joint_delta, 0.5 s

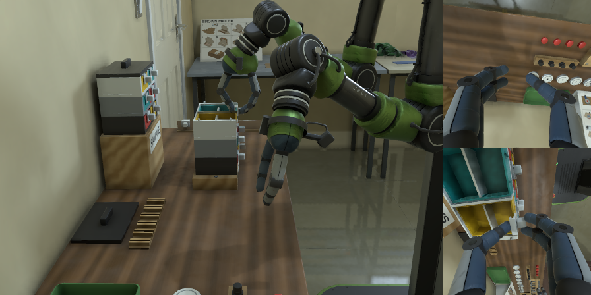R joints -33 6 123 -21 -90 -152, 472 -10 208, 5 6 -100, -100 3 -5, 16, tips 0 -16 144, 12 20 147, -12 13 145. L joints 26 -6 130 -30 -93 -120, 411 423 175, 24 0 -97, -2 100 -1, 29, tips 0 23 145, 12 -23 146, -12 -23 147. Torso joints 627. Base. Camera 440 1188 542, 6 -94 -35, -100 -6 -3

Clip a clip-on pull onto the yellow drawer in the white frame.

R504495490499508512485t500510496i500484494m500498499 L500500500500500500499t500501500i500500500m500500500 B500500500
